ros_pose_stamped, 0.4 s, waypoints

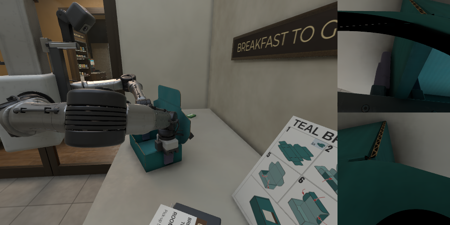R 495 -289 29, 0 0 -100, 14 -99 0, 9. L 449 -49 29, 0 0 -100, 13 -99 0, 13. Base. Camera 322 -816 408, 31 90 -30, 94 -33 -2
right_pose: {position: {x: 0.4947, y: -0.2895, z: 0.0289}, orientation: {x: 0.997, y: 0.071, z: 0.002, w: 0.000}}
right_gripper: {position: 0.0095}
left_pose: {position: {x: 0.4491, y: -0.0486, z: 0.0286}, orientation: {x: -0.998, y: -0.067, z: 0.000, w: 0.002}}
left_gripper: {position: 0.0125}
base: {forward: 0.0000, left: 0.0000, turn_left: 0.000}

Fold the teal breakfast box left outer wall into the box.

right_pose: {position: {x: 0.4907, y: -0.2892, z: 0.0169}, orientation: {x: 0.997, y: 0.079, z: -0.002, w: -0.001}}
right_gripper: {position: 0.0260}
left_pose: {position: {x: 0.4459, y: -0.0485, z: 0.0167}, orientation: {x: -0.998, y: -0.063, z: 0.000, w: 0.002}}
left_gripper: {position: 0.0263}
